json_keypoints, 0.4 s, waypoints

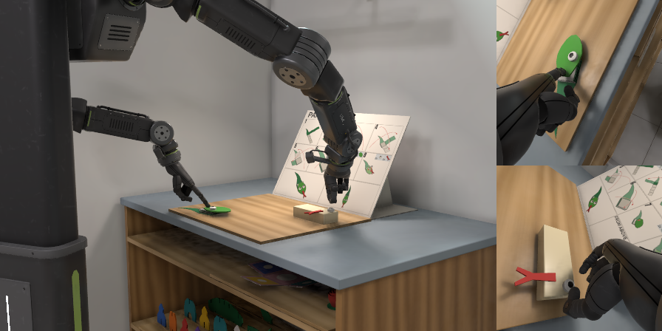R 507 -418 57, 0 0 -100, 91 40 0, 13, tips 14 21 90, 14 58 92, 5 36 62, -8 33 55, -18 33 50. L 453 4 32, -18 26 -95, -52 80 31, 0, tips 22 -70 73, 22 -123 78, 4 -34 53, -8 -32 49, -20 -31 45. Base. Camera -969 -843 381, 90 40 -15, 40 -92 -1
{"right": {"points": [507.1, -418.5, 177.0, 491.7, -424.8, 57.0, 522.2, -411.3, 57.0], "thumb": [14.5, 21.0, 89.9], "index": [14.1, 57.7, 91.8], "middle": [5.4, 36.2, 62.0], "ring": [-8.0, 33.5, 55.4], "little": [-17.9, 33.0, 50.1]}, "left": {"points": [473.7, -27.3, 146.2, 447.4, 11.5, 35.3, 457.8, -4.4, 29.1], "thumb": [22.2, -70.2, 73.3], "index": [22.3, -123.1, 78.2], "middle": [4.2, -34.2, 53.4], "ring": [-7.9, -31.7, 49.1], "little": [-19.6, -31.1, 45.4]}, "base": [0.0, 0.0, 0.000]}

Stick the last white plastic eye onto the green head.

{"right": {"points": [507.4, -419.2, 153.1, 491.9, -425.6, 33.1, 522.5, -412.1, 33.1], "thumb": [14.5, 21.2, 89.7], "index": [13.8, 57.8, 91.8], "middle": [5.4, 36.5, 61.6], "ring": [-8.1, 34.2, 54.5], "little": [-17.7, 33.1, 50.2]}, "left": {"points": [473.8, -28.6, 144.1, 447.2, 11.3, 33.7, 457.6, -4.5, 27.3], "thumb": [22.6, -70.2, 73.4], "index": [22.1, -121.4, 81.3], "middle": [4.2, -34.2, 53.3], "ring": [-7.8, -30.8, 49.9]}, "base": [-0.1, -0.2, 0.001]}
